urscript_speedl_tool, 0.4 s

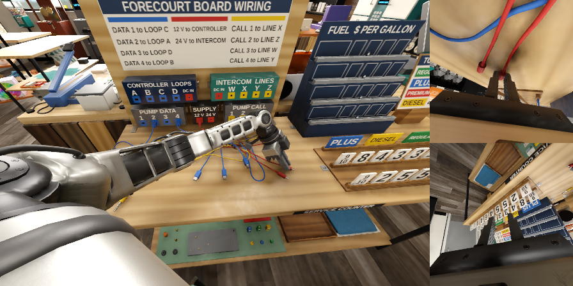R 493 230 89, 34 77 55, -85 0 53, 27. L 263 451 366, 57 77 -30, 46 0 89, 12. Base. Head 32 43. Camera 471, 0 68 73, 100 0 0

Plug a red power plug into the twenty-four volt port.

speedl(in_tool([0.000, 0.000, 0.000, 0.00, 0.00, 0.00]), a=5) # right
rq_move(191) # right
speedl(in_tool([-0.063, -0.002, -0.103, -0.15, 0.00, -0.18]), a=5) # left
rq_move(255) # left
set_base([0.000, 0.000, 0.000])
set_head([0.00, 0.00])
